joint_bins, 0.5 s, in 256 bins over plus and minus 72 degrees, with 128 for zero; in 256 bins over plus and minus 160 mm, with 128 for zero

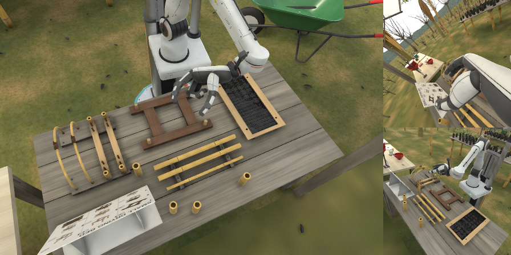R joints -20 12 105 -100 115 164, 595 -93 459, 64 -66 -39, -75 -65 -12, 92, tips 22 9 177, 34 120 178, 9 125 178, -14 57 94, -30 56 85. Torso joints 504. Base. Camera 1066 -278 1189, -45 20 -87, 30 95 6

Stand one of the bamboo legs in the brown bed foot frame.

123 145 115 141 111 114 101 128 139 128 128 117 128 128 113 128 128 128 128 128 128 128 128 128 128 128
